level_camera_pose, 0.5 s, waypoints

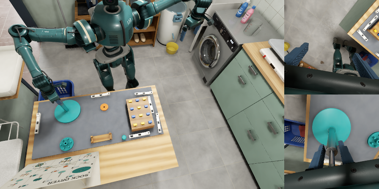R -463 883 428, 0 100 0, 61 0 -79, 34. L 331 608 766, 0 100 0, -81 0 -59, 110. Base. Camera 1070, 6 87 49, 100 -7 0
R384721357500600500561500421034 L583652441500600500419500441110 B500500500

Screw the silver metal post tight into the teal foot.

R384721357500600500584500446000
